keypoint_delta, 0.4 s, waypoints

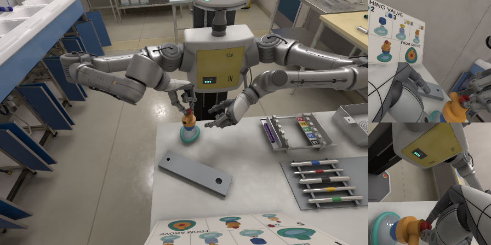R -13 490 516, 30 90 -31, 71 0 70, 4, tips 16 37 133, 17 66 135, 7 48 68, -11 47 60. L 67 514 496, -82 54 19, 22 0 97, 40, tips 12 -12 134, 16 -89 135, 7 -47 80, -11 -43 71. Camera 1490, -4 73 68, 100 6 0

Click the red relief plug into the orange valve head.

R500504501502500503496500496t500499500i500501500m500500500r500500500 L500500500501501504499501495t500500500i500500500m500500500r500500500
